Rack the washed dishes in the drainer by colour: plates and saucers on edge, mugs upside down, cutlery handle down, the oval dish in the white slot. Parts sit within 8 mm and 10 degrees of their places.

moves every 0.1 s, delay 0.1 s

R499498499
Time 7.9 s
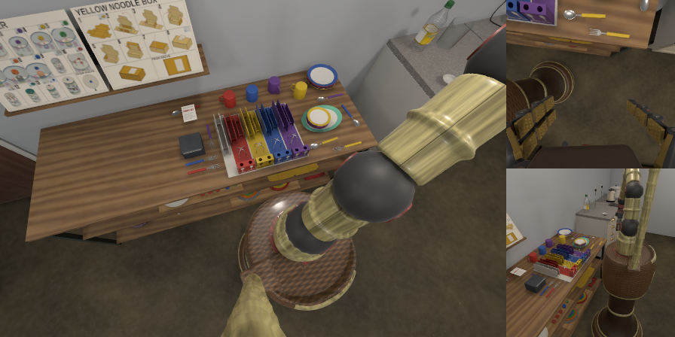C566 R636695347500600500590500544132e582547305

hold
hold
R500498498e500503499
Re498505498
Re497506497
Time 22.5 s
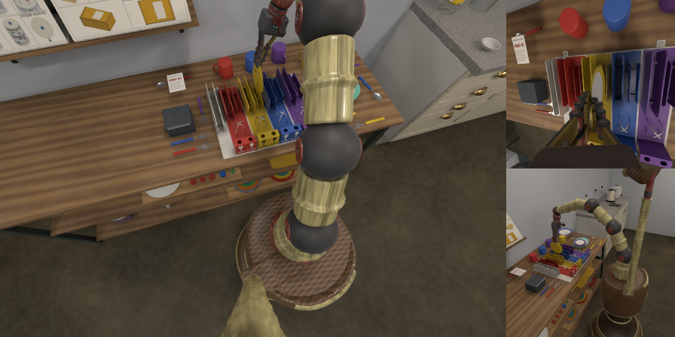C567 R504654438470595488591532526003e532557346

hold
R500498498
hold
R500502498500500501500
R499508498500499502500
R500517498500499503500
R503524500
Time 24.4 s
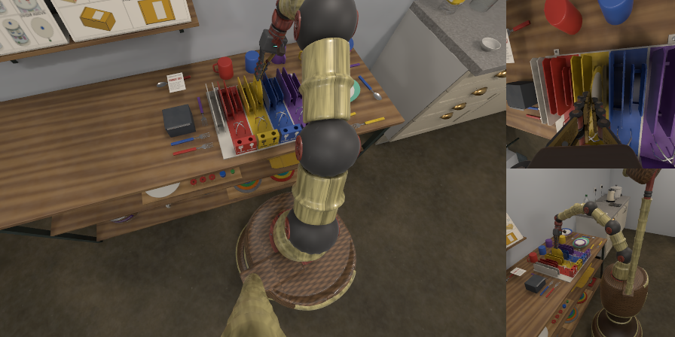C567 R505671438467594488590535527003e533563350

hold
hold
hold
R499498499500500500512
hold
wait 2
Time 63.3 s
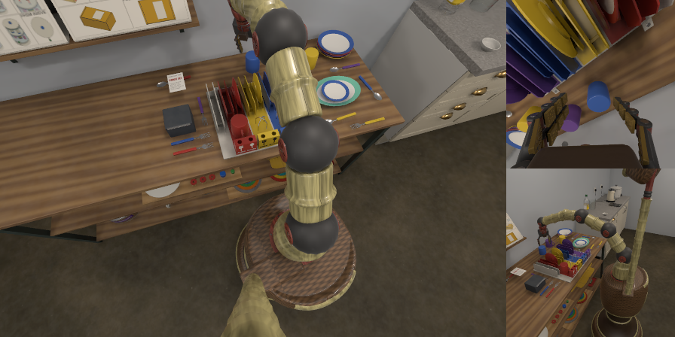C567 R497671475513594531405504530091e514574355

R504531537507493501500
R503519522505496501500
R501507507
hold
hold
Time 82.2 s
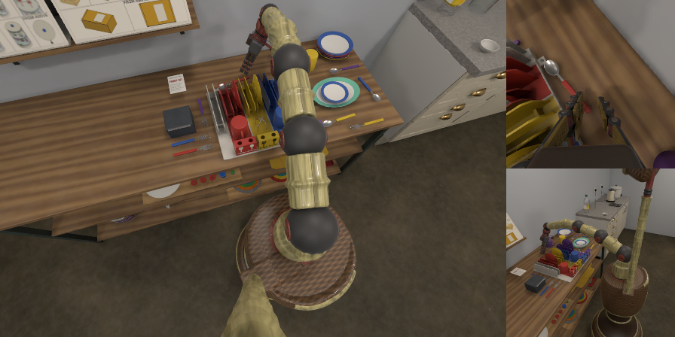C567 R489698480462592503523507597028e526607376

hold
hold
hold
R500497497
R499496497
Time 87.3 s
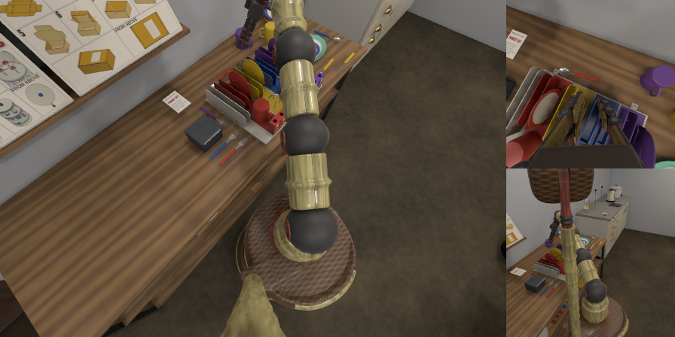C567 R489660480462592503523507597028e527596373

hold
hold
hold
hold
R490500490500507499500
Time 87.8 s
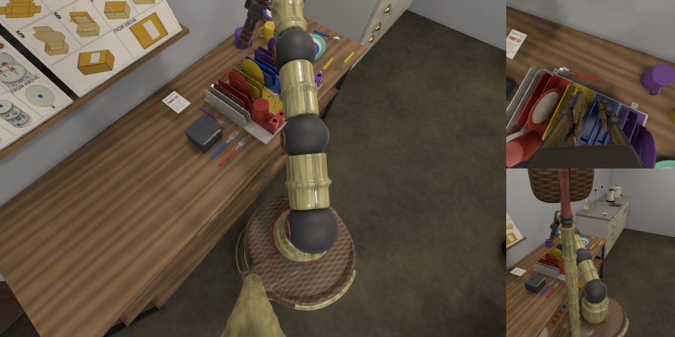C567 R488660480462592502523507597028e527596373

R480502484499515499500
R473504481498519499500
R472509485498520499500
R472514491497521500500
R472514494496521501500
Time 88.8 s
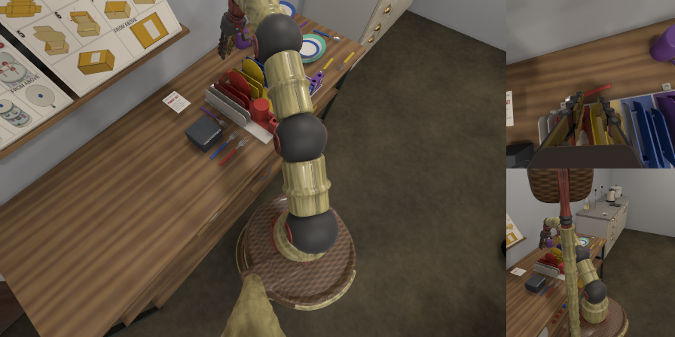C567 R465671473468594514576517563028e514581363

R482511497494520500500
R483511497494520499500
R484510497494519499500
R485510497494519499500
R486512497494520499500
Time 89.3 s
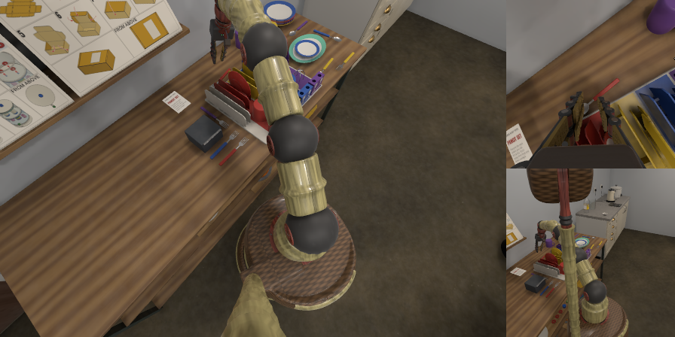C567 R455678472475596513594521529028e506588365

R488512497494520498500
R491513496494520498500
R495514496494519498500
R500514497495519498500
R504513497495520498500
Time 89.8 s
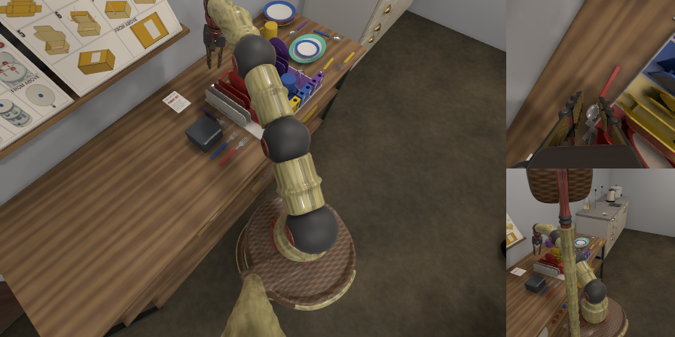C567 R451686471483598510598518493028e501596367

R509512496495520497500
R511511496495520497500
R511512496495519497500
R509514497496519498500
R507515497496517498500
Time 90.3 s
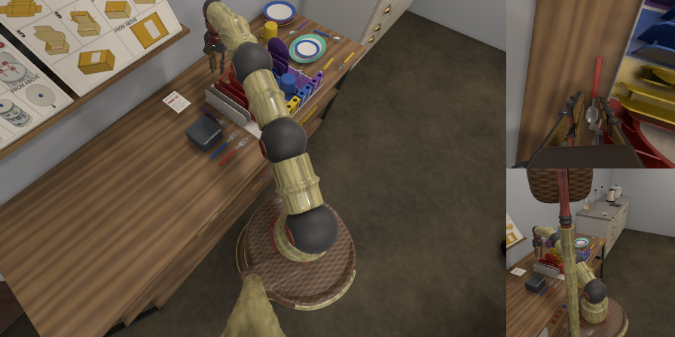C567 R455692470490599506591511461028e500601369

R504509497498511499500
R502502498499505499500
hold
R501498498
hold
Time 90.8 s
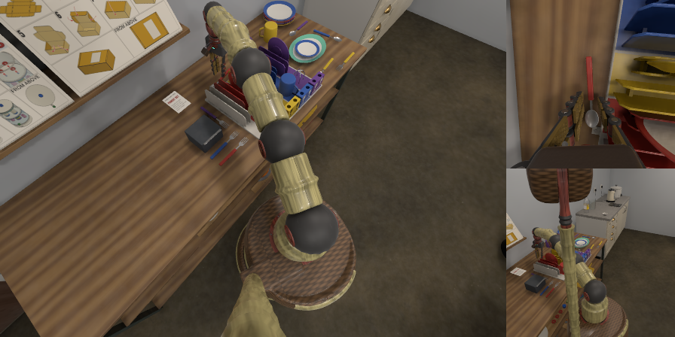C567 R456696470493600505585508448028e499606370

hold
hold
R502499499
hold
hold
hold
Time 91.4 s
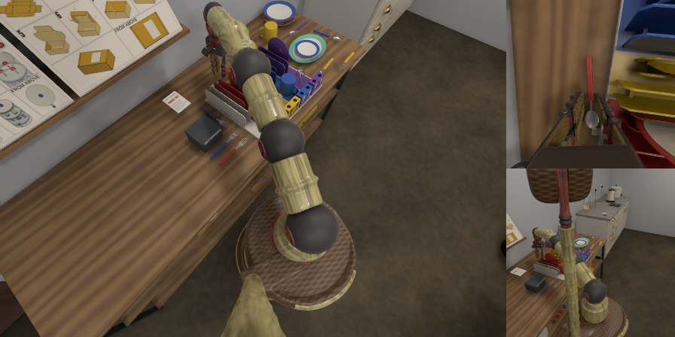C567 R457696470493600505585508449028e499607370

R501506498
R500514499500499501500
R500519499
R499515500
R500511498
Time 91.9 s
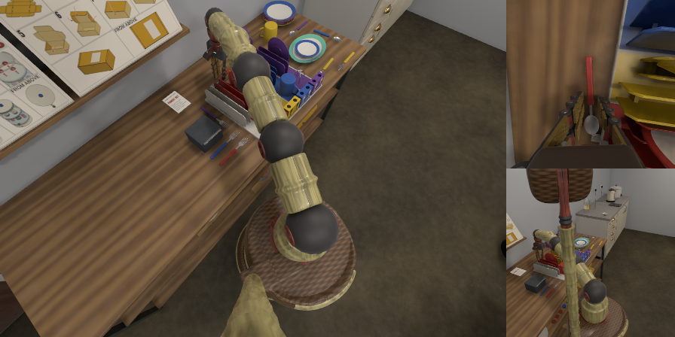C567 R456703470492600504586509449028e499611371

R500508497
R501503498
hold
hold
R501500498500500500472
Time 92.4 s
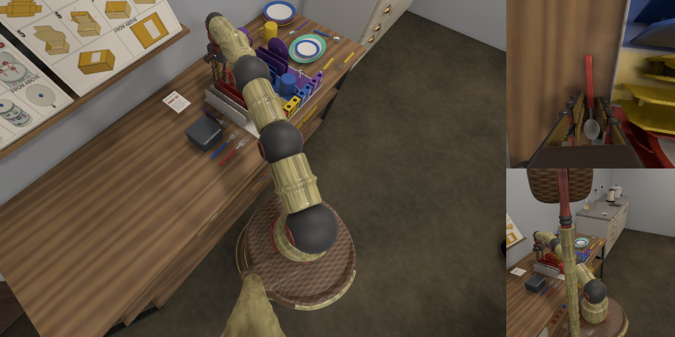C567 R456705471492600504586509449028e499613372

hold
hold
hold
hold
hold
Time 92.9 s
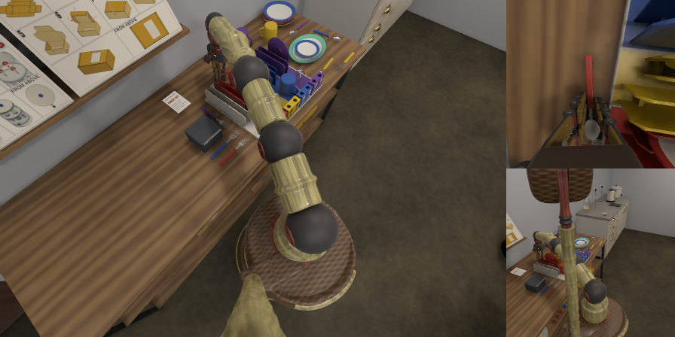C567 R456706471493600504586508449014e499613371

hold
hold
hold
hold
R501489497500501502500
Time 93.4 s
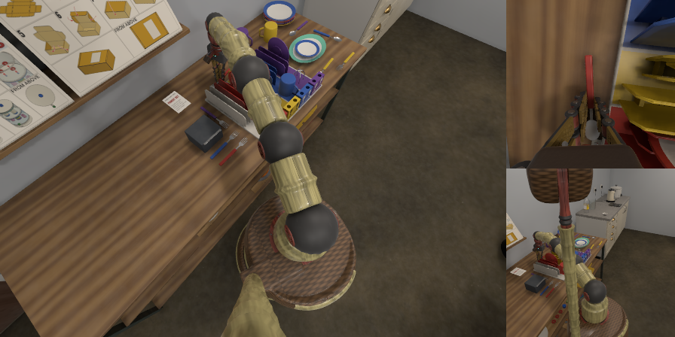C567 R456706470492600504586509449013e499613371

R501472496500502505500
R501453494500503510500
R502442489500506514500
R502440486499508518500
R502440486499509519500
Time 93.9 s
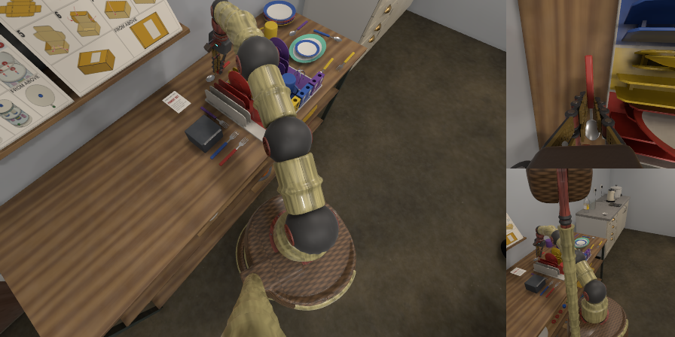C567 R456685467475597506578524443013e506590366

R503442485498509519500
R506444483498510518500
R514448480497511518500
R524455475497511518500
R534466472496511518500
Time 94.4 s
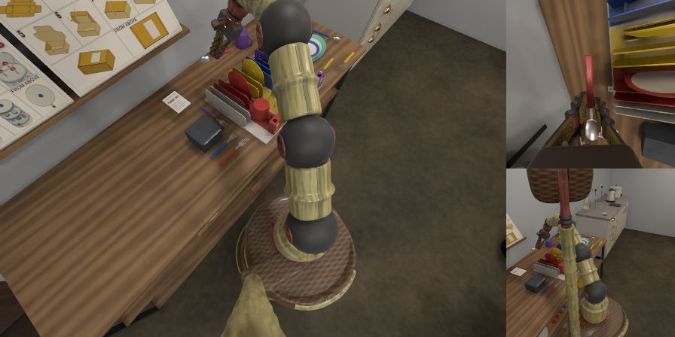C567 R459661459449586510558542431013e516570356

R540476470496511517500
R543486470495511517500
R543493471494511516500
R543498472493511516500
R542502473493511516500
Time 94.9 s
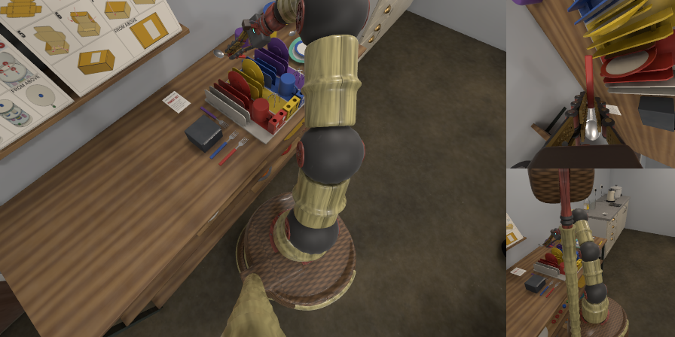C567 R481652444427566517525549417013e535554341

R542504474493511516500
R540505474492510516500
R539505475492510516500
R537506475493511516500
R536506476493511516500
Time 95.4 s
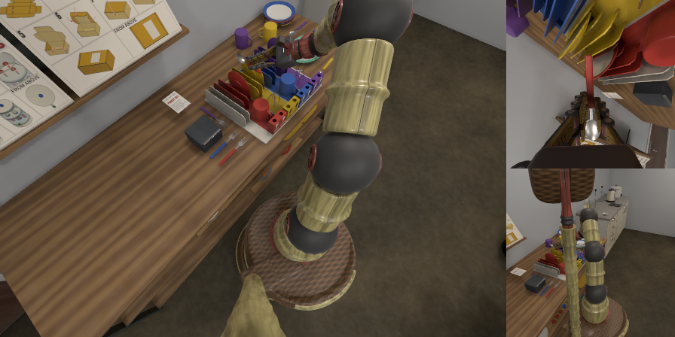C567 R502655432415546526495541409013e548553336

R535505475493511515500
R534505476494511515500
R533505475494512515500
R532505474495512516500
R530503473495512515500
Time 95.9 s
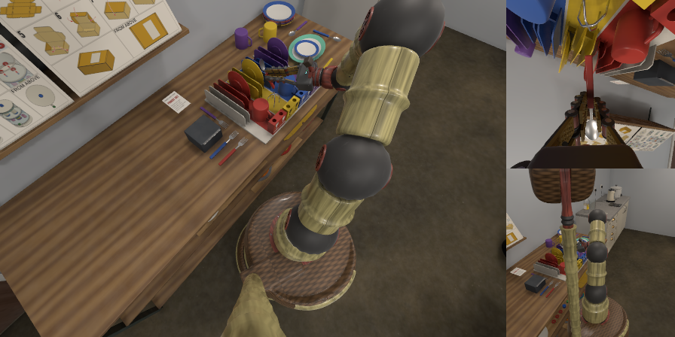C566 R520658420412526540466526409013e560556333

R528503472496513515500
R525502470496514515500
R521501467497514514500
R515500464498515513500
R509504466498514512500
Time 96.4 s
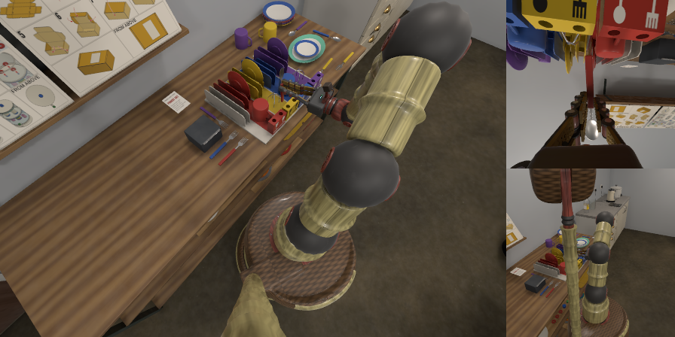C566 R532660405421507561440508420013e568558328

R505512473499513511500
R503514484499509508500
R502509493
hold
hold
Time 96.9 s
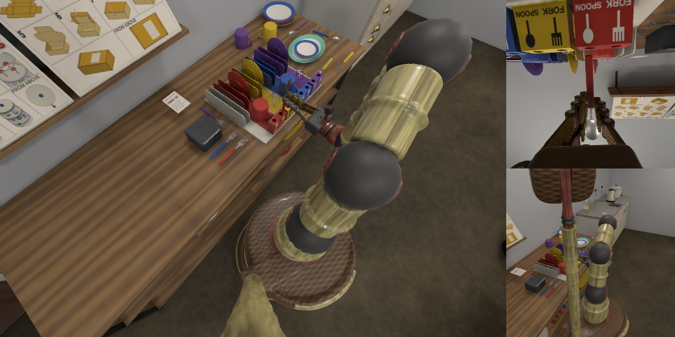C566 R534664398429500571429499429013e572563329

hold
hold
hold
R498498500
hold
R498498499
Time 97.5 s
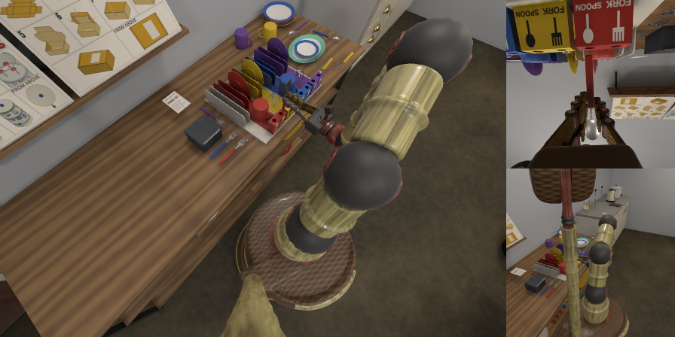C566 R533664398429500571429499429013e571562329

hold
hold
R497501499
R495503500500500499500
R496504500
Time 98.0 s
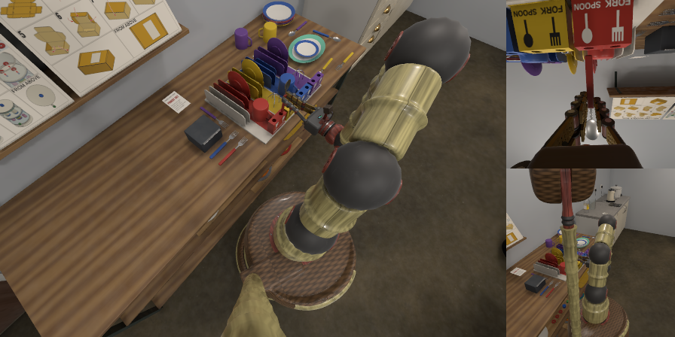C566 R532665398429500571429500429013e571563330

R498504500
R500505499
R500508499
R500517498
R499526498
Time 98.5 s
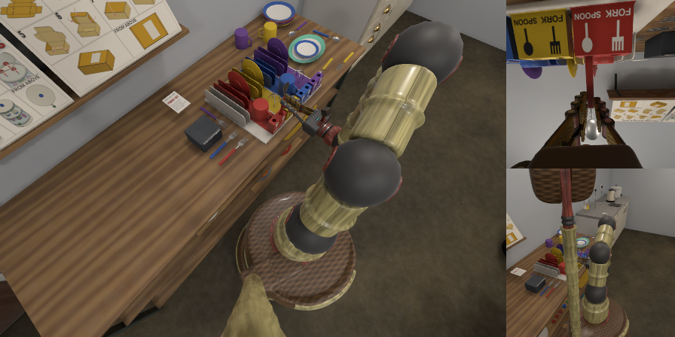C566 R532670399429501570430500429013e572567333

R499531499
R500530499500500499500
R500523499
R499516498
R499508498
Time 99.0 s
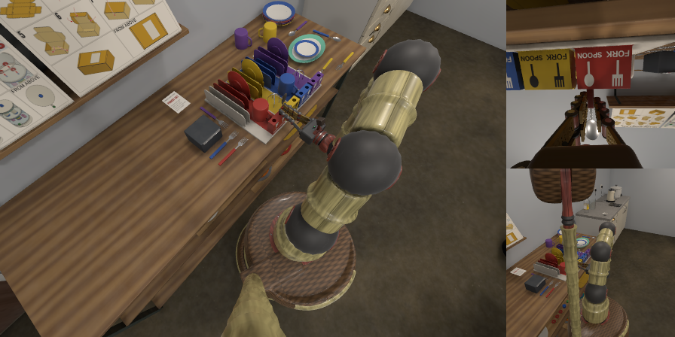C566 R532683398429501570430501429013e576578339

hold
hold
R500498499500500500513
hold
hold
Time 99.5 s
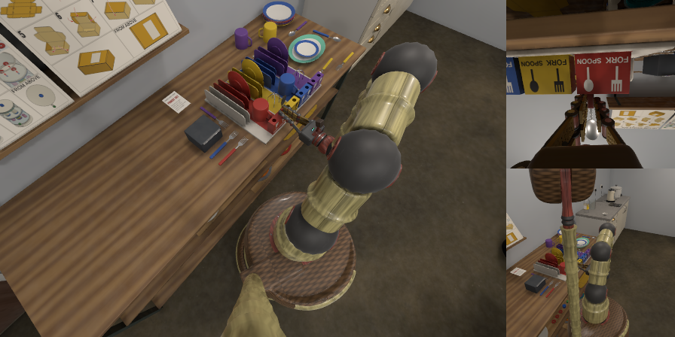C566 R532685398429501570430501429013e577580340

hold
hold
hold
R501498497
R508498489500499499500
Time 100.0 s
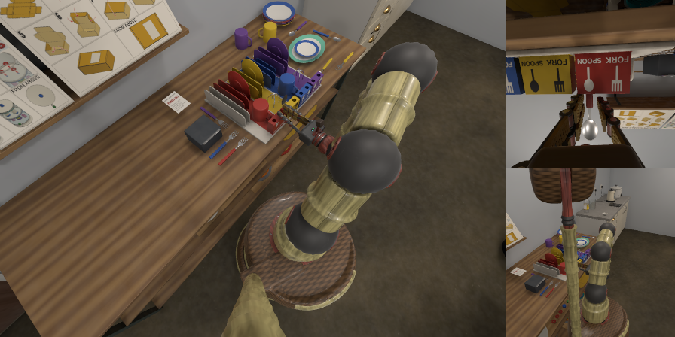C566 R532685398429501570430501429026e577580340

R516498481501498498500
R516495477501493494500
R510493477500487490500
R504489478499484487500
R499488478499483487500
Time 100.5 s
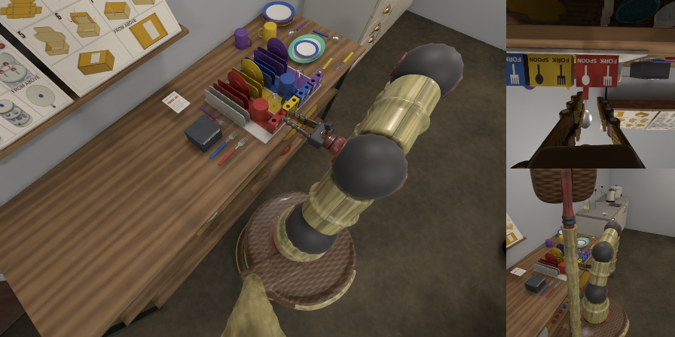C566 R538683388420510559441508419026e582573331

R495486479499483487500
R490487480499483486500
R485489483500484486500
R479491485500484486500
R476494489500484486500
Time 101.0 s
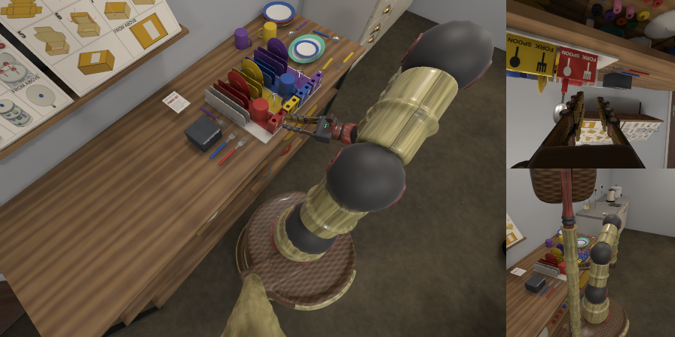C566 R532678379412530535469518407026e573559324

R475495491501484486500
R474496493501484486500
R474496493501485486500
R473497494502485486500
R473498494502486486500
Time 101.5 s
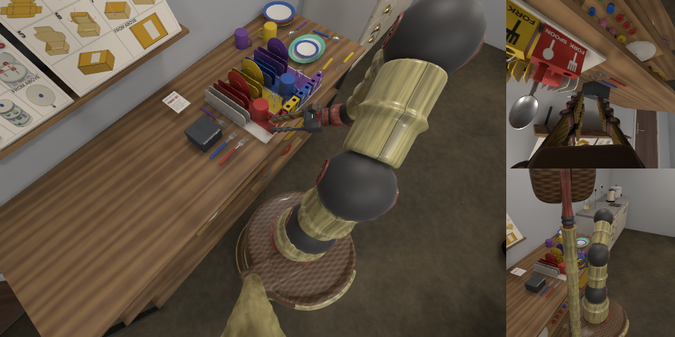C566 R521677376415550515497524403026e562551321

R472498496502486485500
R471498497503486485500
R469499497503486485500
R469500496503486486500
R468500496503486486500
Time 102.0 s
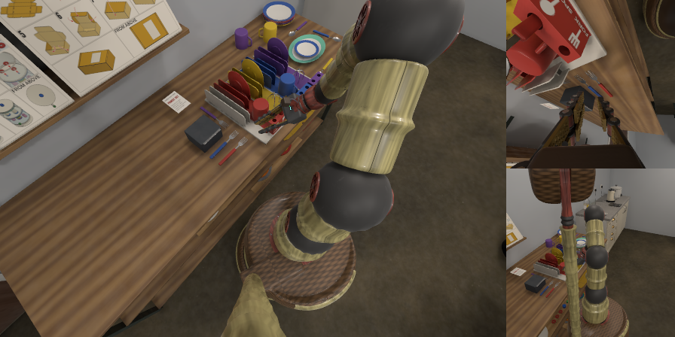C566 R506677375429570497528525407026e547543317

R467502497504486486500
R465504498504487485500
R464506498505488485500
R463509499505488485500
R463513498505487485500
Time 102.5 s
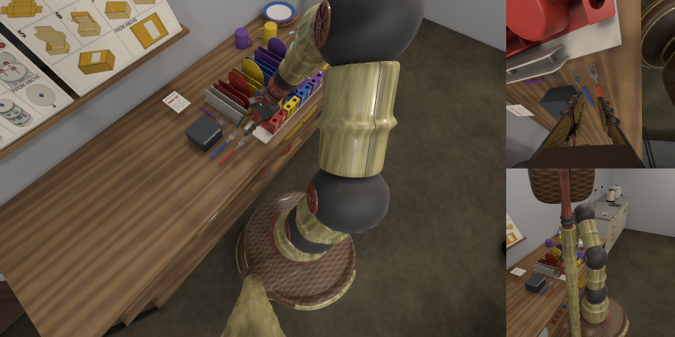C566 R487680374455588488557519420026e530540314

R463520500506487486500
R464524501507488486500
R467529501507489487500
R472528501507491489500
R484519500504494494500
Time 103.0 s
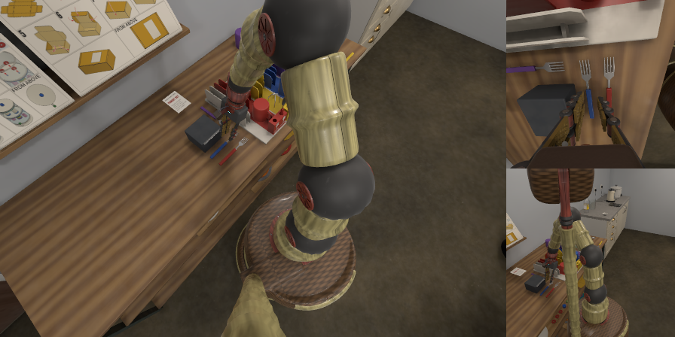C566 R471692374478597491575510434026e517543319

R495506499502498498500
hold
hold
R501506500
R501514499
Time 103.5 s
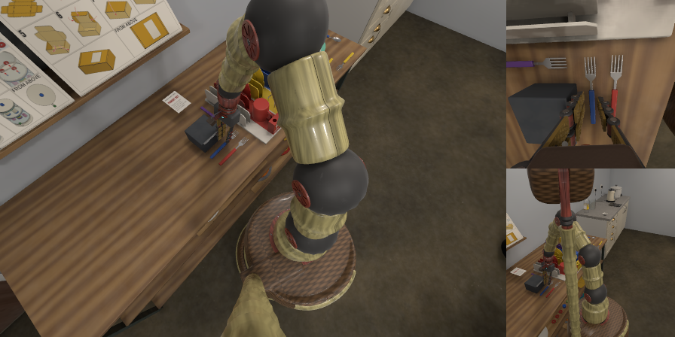C566 R468696374483598493577509437026e511546321

R501518499499499500500
R500516498e493510515
R500512498
R500508498
R501504498
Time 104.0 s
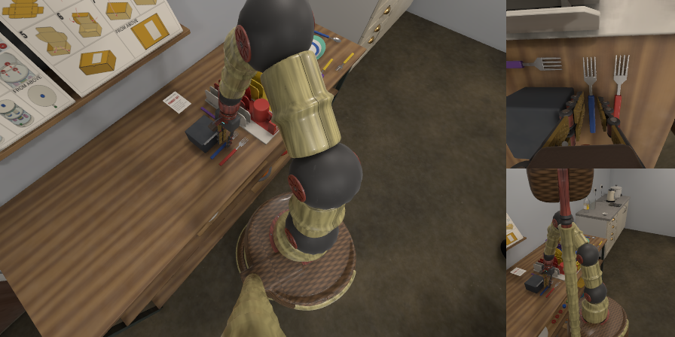C566 R468705373483598492578508438026e508551326

R501500499
hold
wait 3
R503499500
hold
hold
